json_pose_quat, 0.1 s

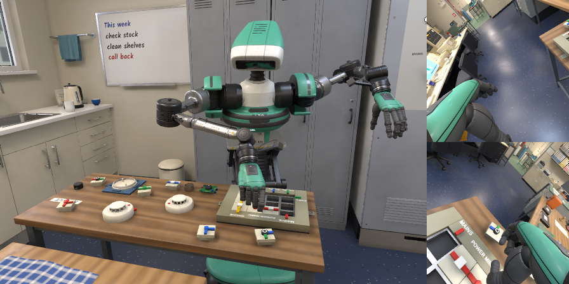R 590 -77 860, 3 1 -100, 100 5 3, 19, tips 17 23 106, 17 70 107, 6 43 74, -10 40 66, -21 39 60. L 374 401 1035, 0 1 -100, -100 1 0, 96, tips 15 12 123, 21 -106 124, 4 -106 125, -13 -107 122, -28 -104 102. Base. Camera 1335 -193 1287, -96 -1 -28, 0 100 -3
{"right": {"position": [0.590, -0.077, 0.860], "rotation": [0.007, 0.690, 0.724, 0.012], "gripper": 0.019, "thumb": [0.017, 0.023, 0.106], "index": [0.017, 0.070, 0.107], "middle": [0.006, 0.043, 0.074], "ring": [-0.010, 0.040, 0.066], "little": [-0.021, 0.039, 0.060]}, "left": {"position": [0.374, 0.401, 1.035], "rotation": [0.004, -0.705, 0.709, 0.003], "gripper": 0.096, "thumb": [0.015, 0.012, 0.123], "index": [0.021, -0.106, 0.124], "middle": [0.004, -0.106, 0.125], "ring": [-0.013, -0.107, 0.122], "little": [-0.028, -0.104, 0.102]}, "base": [0.000, 0.000, 0.000]}

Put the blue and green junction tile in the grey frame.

{"right": {"position": [0.616, -0.075, 0.859], "rotation": [0.011, 0.787, 0.617, 0.007], "gripper": 0.018, "thumb": [0.017, 0.024, 0.106], "middle": [0.006, 0.044, 0.073]}}
